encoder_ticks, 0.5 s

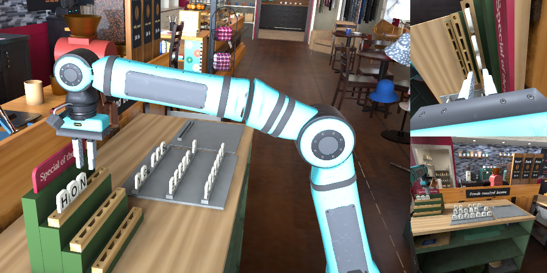R joints -31 13 70 -1 97 97, 679 370 215, 1 -2 -100, 91 42 0, 20. Base. Camera -20 912 624, 52 -77 -36, -82 -57 5
1692,2196,2842,2035,3153,3146,20,0,0,2048

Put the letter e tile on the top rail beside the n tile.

1807,2123,2976,2041,3092,3038,20,0,0,2048
